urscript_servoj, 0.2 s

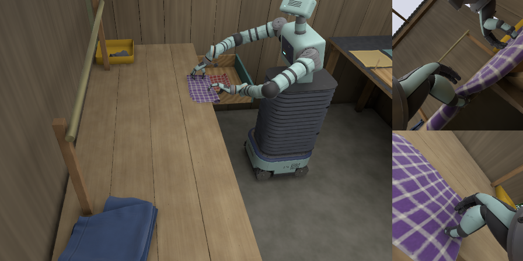R joints 73 32 -51 76 60 -85 76, 666 -88 814, 0 1 -100, 100 4 0, 44, tips 13 11 104, 18 68 105, 3 68 105. L joints 76 44 -97 102 -5 -92 147, 610 89 814, 79 -10 -61, -60 8 -80, 42, tips 13 -12 104, 18 -67 105, 3 -67 105. Torso joints 171. Base. Camera 989 1663 1893, -14 -74 -66, -99 15 4
servoj([1.2661, 0.5582, -0.8857, 1.3212, 1.0506, -1.4751, 1.3278]) # right
rq_move(115) # right
set_thumb([0.013, 0.011, 0.104]) # right
set_index([0.018, 0.068, 0.105]) # right
set_middle([0.003, 0.068, 0.105]) # right
servoj([1.3307, 0.7741, -1.6947, 1.7796, -0.0843, -1.5977, 2.5716]) # left
rq_move(122) # left
set_thumb([0.013, -0.012, 0.104]) # left
set_index([0.018, -0.067, 0.105]) # left
set_middle([0.003, -0.067, 0.105]) # left
set_torso([0.171])
set_base([0.000, 0.000, 0.0000])

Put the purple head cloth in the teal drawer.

servoj([1.2645, 0.5559, -0.8875, 1.3147, 1.0512, -1.4723, 1.3241]) # right
set_thumb([0.014, 0.011, 0.105]) # right
set_middle([0.004, 0.068, 0.106]) # right
servoj([1.3434, 0.7718, -1.6998, 1.7665, -0.0796, -1.5852, 2.5745]) # left
rq_move(123) # left
